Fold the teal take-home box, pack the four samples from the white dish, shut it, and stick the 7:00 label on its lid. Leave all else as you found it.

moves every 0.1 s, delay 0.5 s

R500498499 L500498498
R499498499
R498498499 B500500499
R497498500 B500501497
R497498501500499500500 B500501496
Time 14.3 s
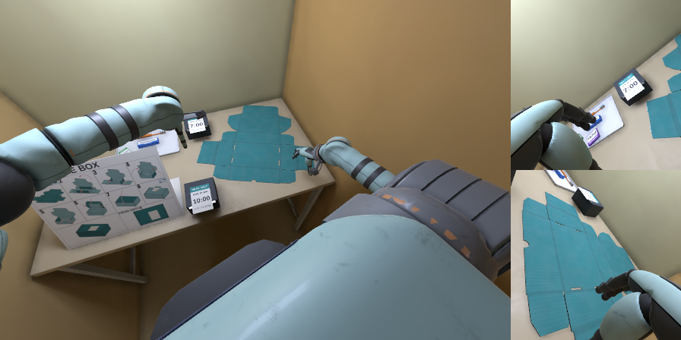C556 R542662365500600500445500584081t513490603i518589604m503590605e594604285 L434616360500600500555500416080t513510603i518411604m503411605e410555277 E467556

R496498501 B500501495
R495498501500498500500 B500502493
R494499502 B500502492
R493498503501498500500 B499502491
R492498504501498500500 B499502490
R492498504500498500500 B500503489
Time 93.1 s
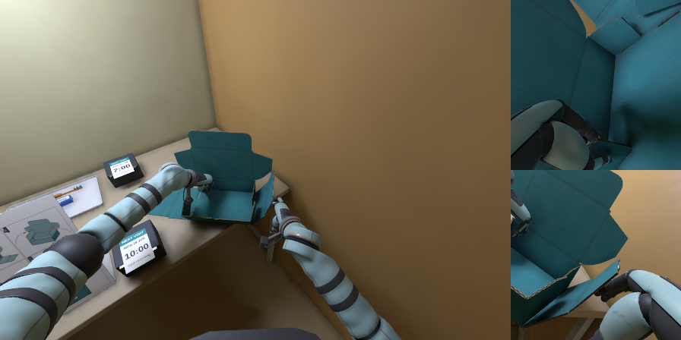C543 R506639342480588542511459591081t512492604i517583606m503587605e561629251 L447650379487597520425504434000t511468604i517459605m502458604e409596290 E498540

R486498521489486494500e507485535
R491500517486480496500i500504497e516488528
R493502512483478497500i500504497e518489525
R493503508480478498500i503503498e516487524 Lt512466483m502507496
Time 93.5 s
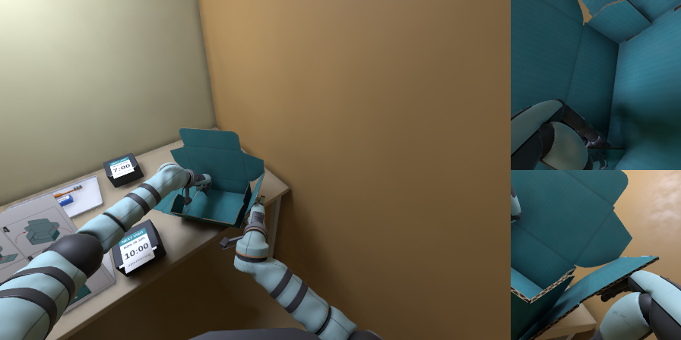C543 R494640348506582557524443579081t512492604i518586605m504587605e544625262 L446649380487597521425504434000t506469603i517461604m502459603e409596290 E498540

R491504506478478497500i506502498e514481530
R492506502475480495500i508502499e514472538 L503502499498501499500t511468484m503511494
R498508497475482493500i505502499e511472535 L502494500497500500500i500504497m503511494
R508506492484479494500i502499501e517483518 L502489500
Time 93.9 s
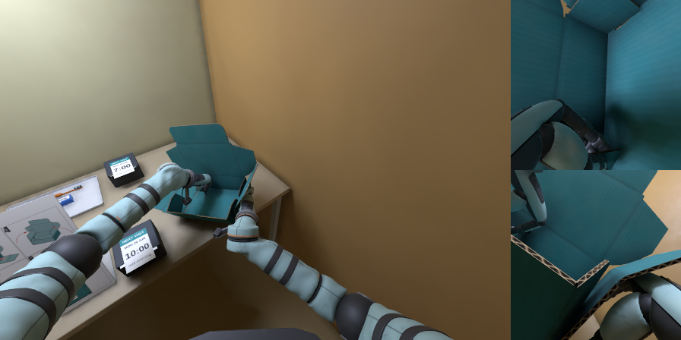C543 R489641354501589546502454589081t512492604i513589604m503587605e551620274 L446650380487597521426504433000t505471603i517462604m503461603e409596290 E498540

R514504490494475498500i500496502 L503490499498500501500t507478487i499506496
R515504495499472499500 L503492499m502512494
R514504503502471498500
R511503510504472496500t500501500
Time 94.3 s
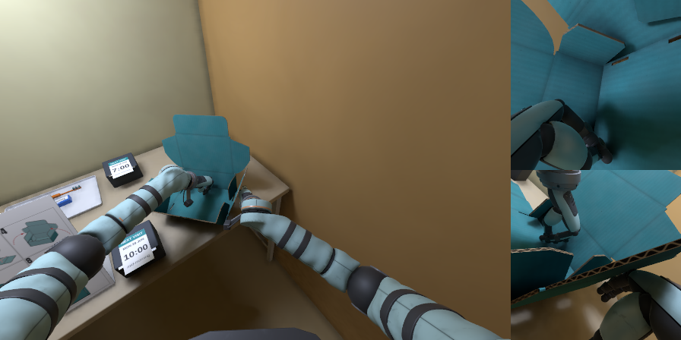C544 R486644353496599516474484595081t512492604i518590603m503587605e557610285 L447652378488598518425503434000t509459600i516473598m502458604e410596288 E498540

R508503514505473495500 Lt506480489i499505497m502511494
R506502515507475492500 Lt505487495i501500499m502508496
R504500514511478488500 Lt504494499i501496500m501505497
R503500514513480486500 Lt502501502i502492503m500503499
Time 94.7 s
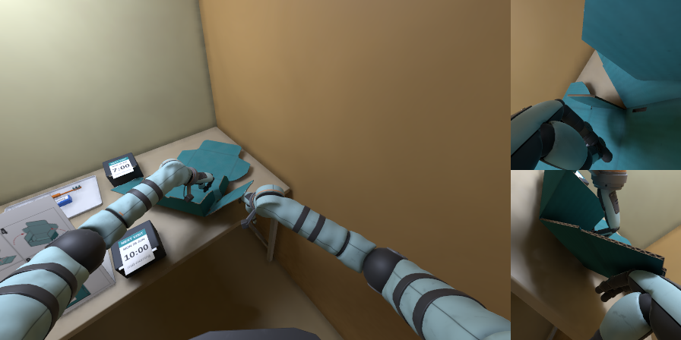C544 R490647351498600507439493579081t512492604i518587604m504587605e568605289 L448649379486598516425500434000t510459601i516472599m503458605e410594290 E498540

R503500514514481485500 Lt502504503i503490504m500502499
R502501514515481485500 Lt501504503m500502500
R502501513514483486500 Li503493503
R502500508509490492500 Lt500505502
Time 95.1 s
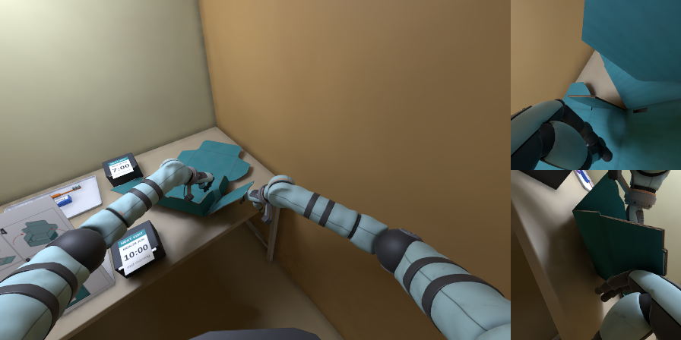C544 R494648357505598517413495548081t513493604i518587605m504587605e570597295 L448649378487598516425500434000t509459601i516471599m503457605e410594290 E498540

R501499502 Li503495503
Lm501502499
R500498498500500500500
Lt499505501i501498501
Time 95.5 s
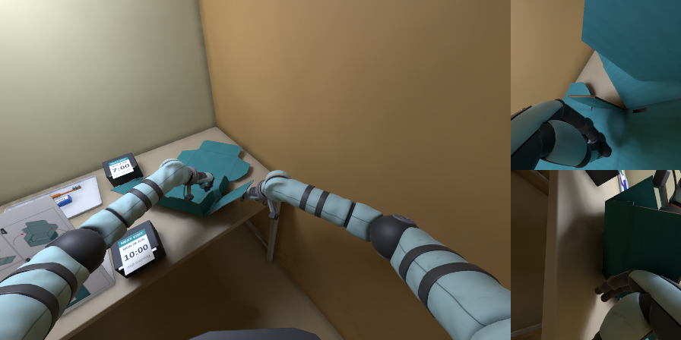C544 R495649365517589541403509521081t513493604i518587605m504587605e566593299 L448649378486598516425500434000t510458603i518466600m502455607e410594290 E498540

Li501498501m500501499
R501498498 Lt499504501
R502498497 L502498498
R502498497 Li500499500
hold
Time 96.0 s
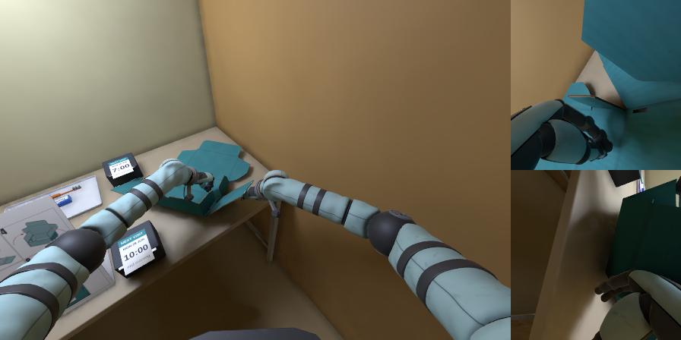C544 R495649367519586547402513516081t513493604i518587605m504587605e566593300 L448649378487598516425500434000t510460604i520462603m502456607e410594290 E498540

hold
Lm500502499
hold
hold
hold
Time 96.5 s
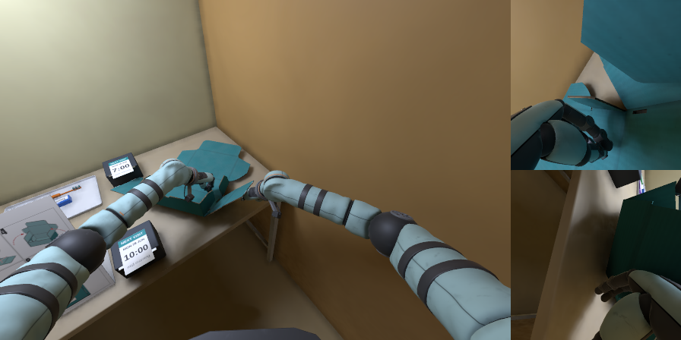C544 R496649366519586547402513516081t513493604i518587605m504587605e567593299 L448649378486598516425500434000t510461604i520461603m502456607e410594290 E498540

hold
hold
Li499500500
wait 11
Lm500501500
hold
hold
Lt500503501
hold
hold
hold
hold
hold
R501498498 L501498499m501501499
R503498498 L503498499 B501501501
R506499498 L506498498500501500500 B501503502
R508499497 L508499498 B502505503
R509498496500501500500 L510499498i500501500 B502506504
R511499496 L512498497500501499500 B503507505
R514499496500501500500 L515498497 B504508506
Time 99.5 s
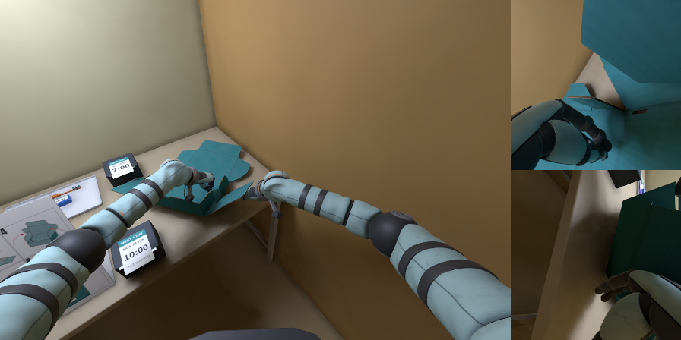C544 R496649366519586547402513516081t513493604i518587605m504587605e567593299 L448649378487598516425500434000t510461604i519461603m502456607e410594290 E498540

R516498495500502500500 L517498497500501500500 B504509506
R519499495 L519498497500502500500 B504511507
R520499493500501500500 L521498496 B505512508
R520498493500502500500 L521499495501502500500 B505512509
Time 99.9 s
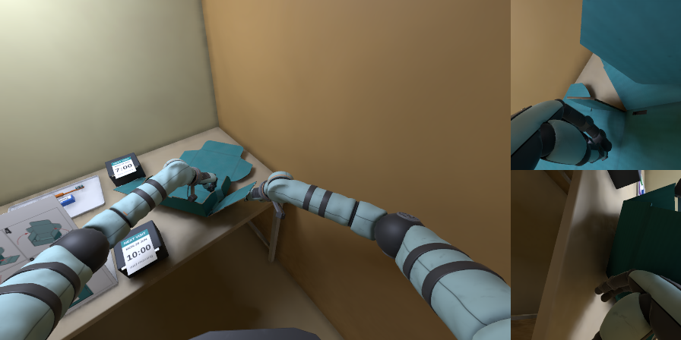C544 R500649365519586547402512517081t513493604i518587605m504587605e571593298 L452649378487598516424500434000t510461604i519461603m502456607e412595290 E498540

R521498493 L523499495500502500500 B506513509
R523498492500502500500 L524498495500502500500 B506514509
R524499492500502500500 L525498495500502500500 B506514510
R524499492500502499500 L524498494500502500500 B506515510
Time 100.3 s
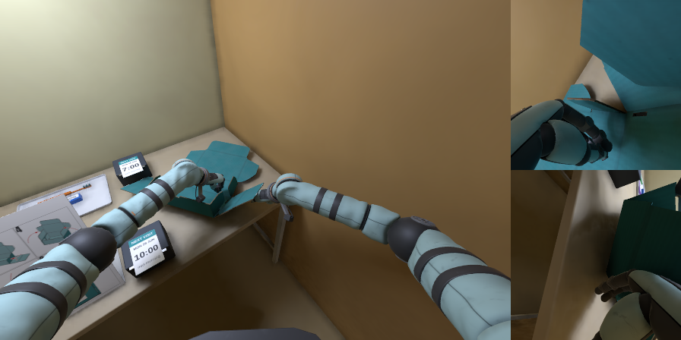C544 R507649363520586547403512519081t513493604i518587605m504587605e578593296 L460649377488598516423500436000t510461604i520461603m502456607e415595291 E498540

R525499491500502499500 L526498494500502500500 B506515510
R524498491500502500500 L525498494501502500500 B506515510
R524498491500502500500 L525498493500502500500 B506515510
R524499492500502500500 L526498493500502500500 B506515510
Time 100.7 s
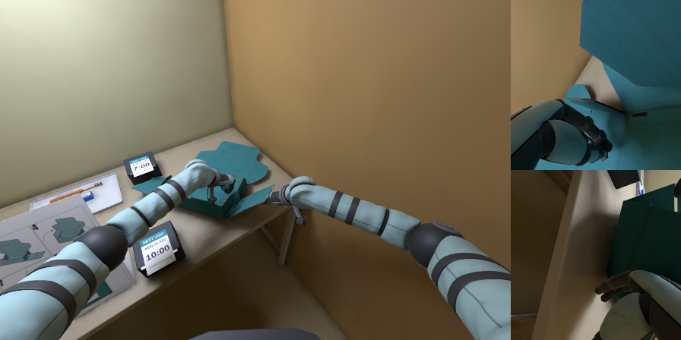C544 R517649360521586546403512522081t513493604i518587605m504587605e587593292 L471649375488598516421500438000t510461604i520461603m502456607e420596293 E498540

R523499491500502500500 L524498494500502499500 B506514510
R523498491500502500500 L523498494500502499500 B506514510
R522499491500502500500 L523499494500502500500 B506513509
R519499492500502500500 L521499494 B505512508
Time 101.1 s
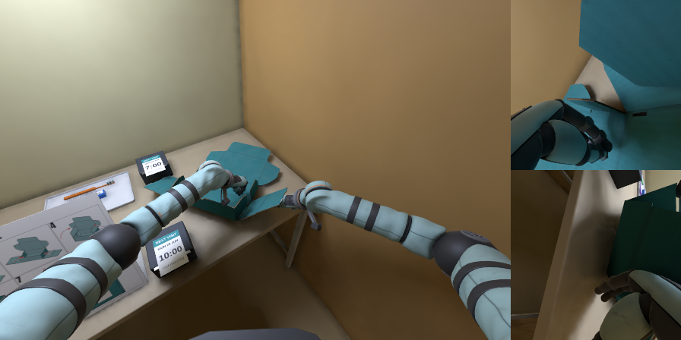C544 R528649357523586546404512525081t513493604i518587605m504587605e595592287 L482649373488598517419500441000t510461604i520461603m502456607e427596294 E498540

R518499492 L519498494501502500500 B505512508
R517498492500501500500 L518497493 B505511508
R515498493500502499500 L515498494500501500500 B504510507
R513498494 L514499495500501500500 B503509506
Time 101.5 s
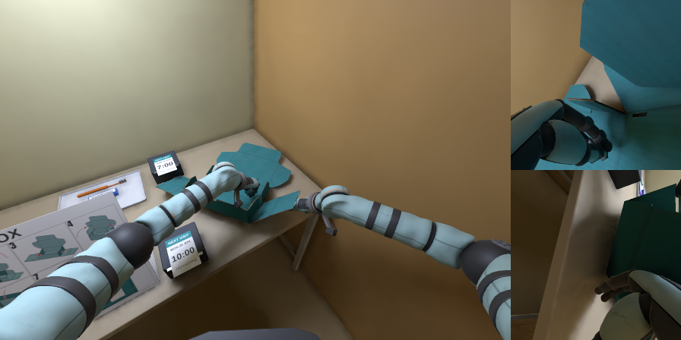C544 R539649353524586545405512527081t513493604i518587605m504587605e603589281 L493649371489598517418500443000t510461604i520461603m502456607e434595295 E498540

R511498494500501500500 L512498496 B503507505
R509498495 L509498496500501500500 B503506504
R507499496 L507498497 B502505503
R504499497499501500500 L505498497 B501503502
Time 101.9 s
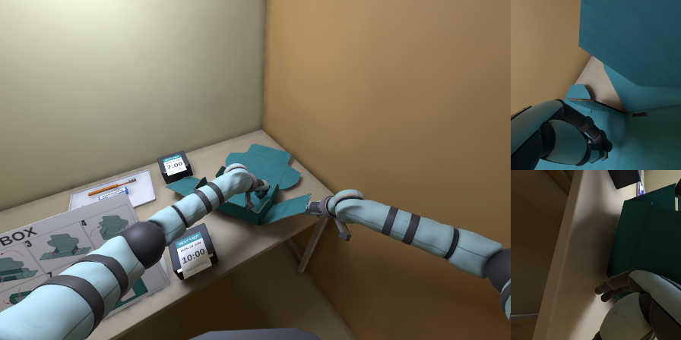C544 R547649350525586544405512530081t513493604i518587605m504587605e609587277 L502649369489598517416500445000t510461604i520461603m502456607e440595295 E498540

R502498498 L502498497
hold
Li499500500
hold
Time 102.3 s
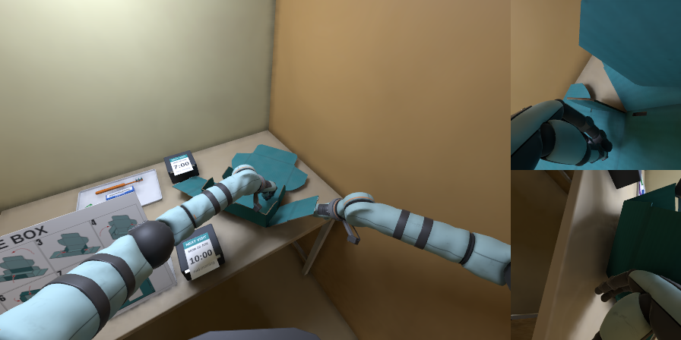C544 R552649348526586544406512531081t513493604i518587605m504587605e612585274 L507649368489598517416500446000t510461604i520461603m502456607e443594295 E498540

hold
hold
hold
hold
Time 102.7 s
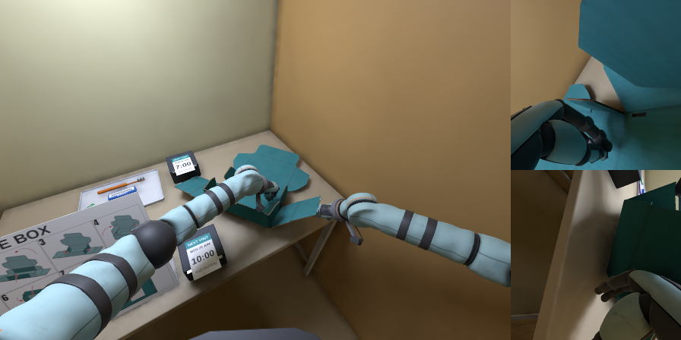C544 R553649348526586543406513532081t513493604i518587605m504587605e612585273 L508649368489598517416500446000t510461604i520461603m502456607e444594295 E498540

Re498506497
Re495518491 Lt500503500
Re492527487
Re489530485
Re486530485 Lt500502500
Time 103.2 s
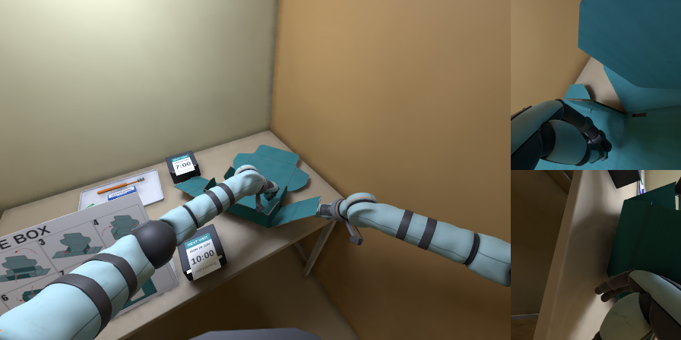C544 R553649348526586543406513532081t513493604i518587605m504587605e612585273 L508649368489598517416500446000t509462604i519461603m502456607e444594295 E498540

Re486526487 Lt500501500i501501499
hold
hold
hold
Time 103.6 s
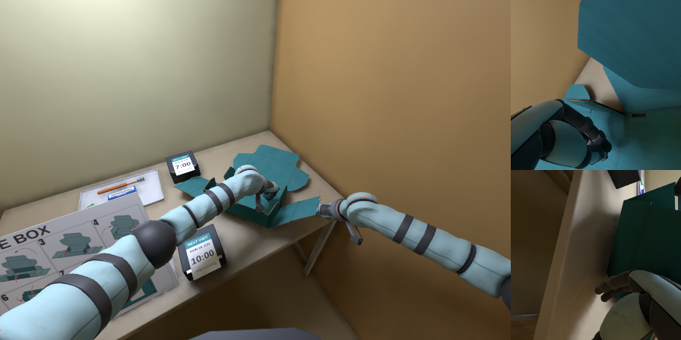C544 R553649348526587543406513531081t513493604i518587605m504587605e609595268 L508649368489598517416500446000t509462604i519461603m502456607e444594295 E498540

hold
R514498495t500508501i500492501m500495500 L498480501t500505501m499498500
R528497492t500513501i500486501m500489500 L496462503t500518503i500485503m499485502
R531488494t500513500i500487500m500488500 L494455504t499531503i501470503m499475502
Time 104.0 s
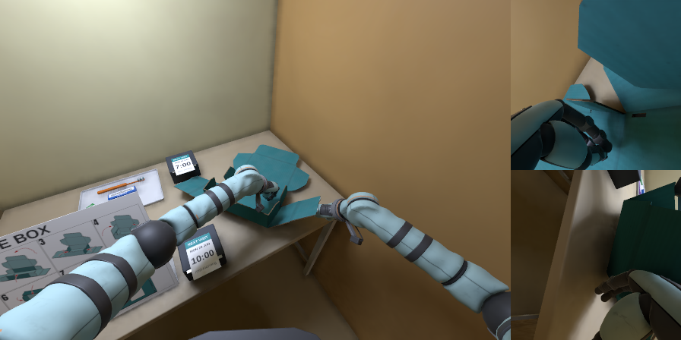C544 R553649348526586543406513532081t513493604i518587605m504587605e606602265 L508649368489598517416500446000t510462603i520462602m502456607e444594295 E498540

R527478498t500510500i500489500m500488500e516482494 L491453504t501532501i501468502m500473500
R518465505t500510500i500489500m500488500e512480503 L484450503i500476499m502483498
R508454513499500500500t500506500i500495500m500489500 L478449500500499499500t502511498i498487498m502488497
R496453520496502502500t500505500i500495500m500495500 L474454489498492497500i497494499m501494498
R485460524492504504500t500504500i500497500m500496500 L472462476497485495500
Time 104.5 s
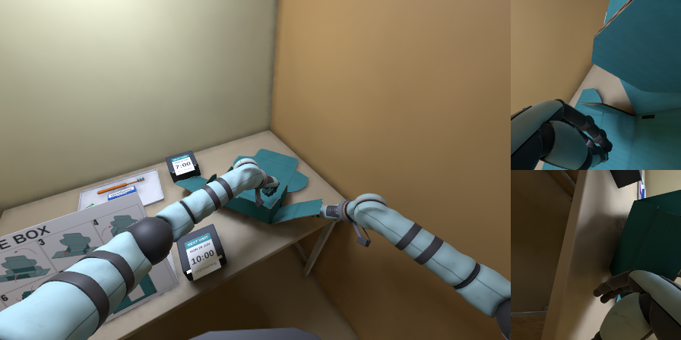C544 R561648346526586543406513532064t513501605i518576606m504579605e612597260 L507639369489598517416500446007t509471605i521455604m501448608e440591297 E498540

R472477527486505508500 L475475465496479492500t501500500i499499501m500499500
R461492529481506511500i500498500 L479485458496475491500t501500500
R455498530480507511500t501509498i500493499m500496499 L480490455495474490500
R454500530480508511500t500501500i500499500m500500499 L482492458495476490500t501500500m501501500
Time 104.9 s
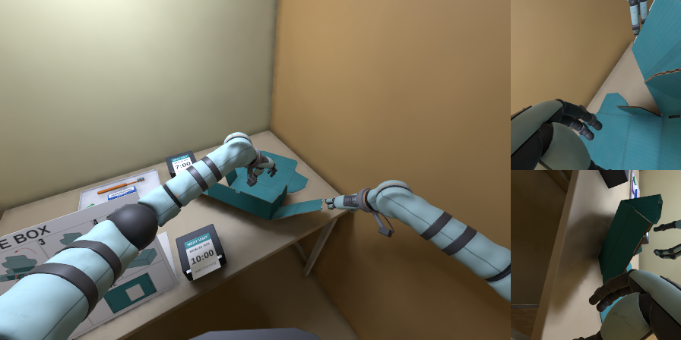C544 R567632350526587542406512532041t513512605i518566605m504565606e615587266 L499618369490598517417501444060t511498605i520425604m503425606e430586300 E498540

R454501529480508511500i500501500m500501500 L489494473497485494500
R454505527482507510500
R455517518489505507500 L500499498499499500500
R458525508495503503500 L500499499
